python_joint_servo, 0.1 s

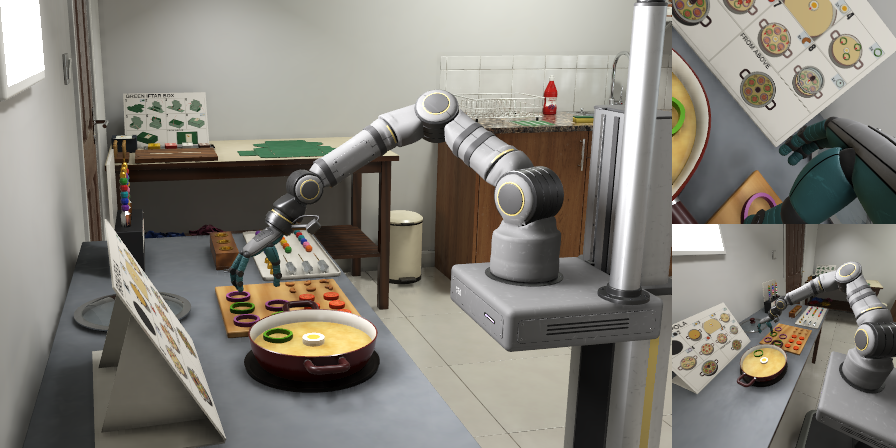R joints 65 55 57 94 -50 24 -2, 565 -146 914, 0 0 -100, 99 16 0, 63, tips 13 1 105, 18 77 105, 3 77 106. Torso joints 582. Base. Camera 749 1400 1424, -21 -95 -24, -98 22 0
arm.servo_j([1.128, 0.966, 0.989, 1.643, -0.881, 0.413, -0.038])
arm.gripper.move(0.063)
arm.move_thumb(0.013, 0.001, 0.105)
arm.move_index(0.018, 0.077, 0.105)
arm.move_middle(0.003, 0.077, 0.106)
torso.move(0.582)
base.move(0.000, 0.000, 0.000)

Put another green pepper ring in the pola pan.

arm.servo_j([1.091, 0.984, 0.886, 1.504, -0.863, 0.417, 0.049])
arm.gripper.move(0.064)
arm.move_thumb(0.013, 0.000, 0.104)
